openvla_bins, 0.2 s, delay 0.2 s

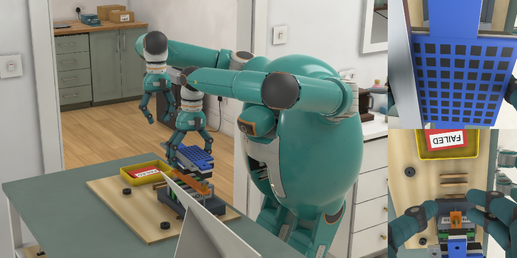R -110 -35 1826, 1 95 32, 86 -18 48, 30, tips 0 -24 145, 12 23 146, -12 23 146. L -11 85 1699, -3 96 29, 87 -12 48, 95, tips 0 58 146, 12 -54 146, -12 -54 146. Base. Camera 797, 0 -95 -32

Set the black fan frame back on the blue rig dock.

128 128 128 128 128 128 61 128 128 128 128 128 128 128 128 128 128 128 128 128 128 127 163 128 128 128 128 128 128 128 128 128 128 128 128
